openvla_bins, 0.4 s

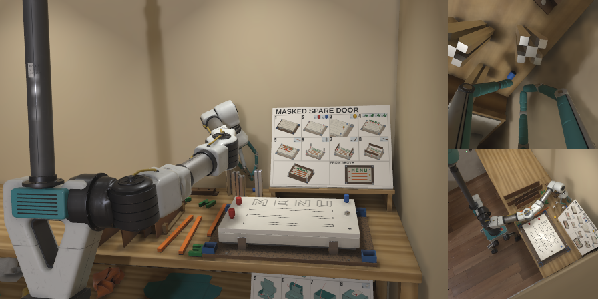R 111 100 1768, 35 83 44, 7 -49 87, 17, tips 0 -32 199, 6 3 200, -6 4 200. Base. Camera 609, -6 -97 -25

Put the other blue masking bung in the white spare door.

136 146 126 114 127 116 24 128 128 128 128 128 128 128 128 128 128 128 128
